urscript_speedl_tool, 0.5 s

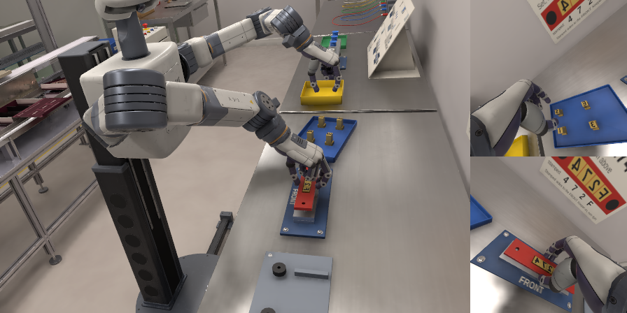R 100 555 784, 0 100 0, 96 0 -28, 35, tips 16 21 124, 24 70 126, 7 71 125, -10 43 56, -22 42 51. L 208 451 1104, 0 100 0, -96 0 27, 22, tips 15 -21 124, 15 -73 125, 6 -43 74, -10 -40 66, -21 -39 60. Base. Camera 612, -7 51 86, 99 14 0

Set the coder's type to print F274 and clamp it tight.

speedl(in_tool([0.000, 0.000, 0.010, 0.01, -0.02, 0.00]), a=5) # right
rq_move(202) # right
set_thumb([0.000, 0.000, 0.000]) # right
set_index([0.000, 0.000, 0.000]) # right
set_middle([0.000, 0.000, 0.000]) # right
set_ring([0.000, 0.000, 0.000]) # right
set_little([0.000, 0.000, 0.000]) # right
speedl(in_tool([0.000, 0.000, 0.000, 0.00, 0.00, 0.00]), a=5) # left
rq_move(197) # left
set_thumb([0.000, 0.000, 0.000]) # left
set_index([0.000, 0.000, 0.000]) # left
set_middle([0.000, 0.000, 0.000]) # left
set_ring([0.000, 0.000, 0.000]) # left
set_little([0.000, 0.000, 0.000]) # left
set_base([0.000, 0.000, 0.000])
